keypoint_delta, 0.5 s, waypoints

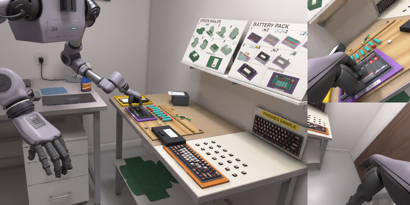R -254 378 591, 0 100 0, 92 0 -38, 96, tips 15 -12 123, 26 105 124, 5 106 125, -16 106 122, -40 102 103. L -81 545 1484, 7 100 3, -91 7 -41, 15, tips 15 -31 125, 22 -62 125, 5 -62 126, -11 -40 66, -27 -38 59. Base. Camera 593, 2 32 95, 100 -6 0

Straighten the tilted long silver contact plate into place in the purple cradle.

R500500500 L491487495503499500495501496t500498500i500501500m500500500r500499499l500500500 B500500500
